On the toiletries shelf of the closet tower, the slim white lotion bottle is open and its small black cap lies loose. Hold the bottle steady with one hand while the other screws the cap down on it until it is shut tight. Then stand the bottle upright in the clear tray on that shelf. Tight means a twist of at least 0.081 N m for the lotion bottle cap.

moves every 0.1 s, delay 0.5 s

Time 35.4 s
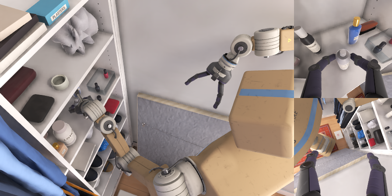C554 R558661375460590482427481566126t500426646i500574647e647599386 L418699388444561556571500571039t500528646i500473647e484712322

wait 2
L504498497
L511497491501501501500
L519496486502502502500
L529497488502503502500
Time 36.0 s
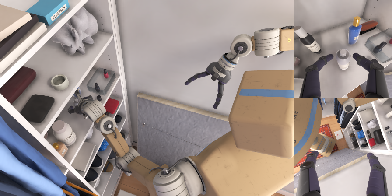C554 R558661375460590482427481566126t500426646i500574647e647599386 L418699388444561556571500571051t500534646i500466647e484712322

L537499494503504503500
L541501505503506503500
L540503514504506503500
L538504517503506503500
L535504515503506502500
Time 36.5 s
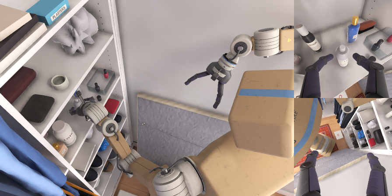C554 R558661375461590482427481566126t500426646i500574647e647599386 L423698385444559558572500570051t500534646i500466647e488716319

L528502512503506502500
L522502509
L513500505501502501500
L505500501
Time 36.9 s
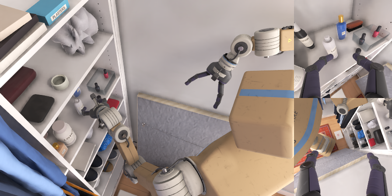C554 R558661375460590482427481566126t500426646i500574647e646599386 L439699388446554565577500564051t500534646i500466647e492721313

hold
L501499499
L499501501t500496500i500505500
L494509508502499501500
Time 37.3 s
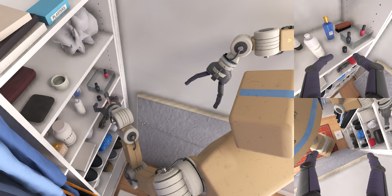C554 R558661375460590482427481566126t500426646i500574647e647599386 L449700392449550570581500559051t500534646i500466647e491723310

L489517516503498502500t500496500i500505500
L486523522504497503500t500496500i500505500
L484525524504497503500t500499500i500503499e476491488
L485522521503498503500t500494499i500510498e486493496
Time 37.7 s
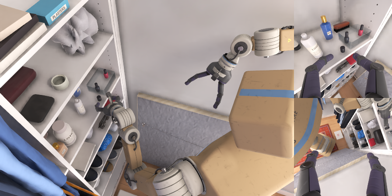C554 R558661375460590482427481566126t500426646i500574647e647599386 L450700393449550570581500559051t500534646i500467647e492723310

L487518516t500499500i500502500e497497504
L491513513t500493499i500510498e502499507
L494508509t500500501i500497501e502499507
L498503504i500496501
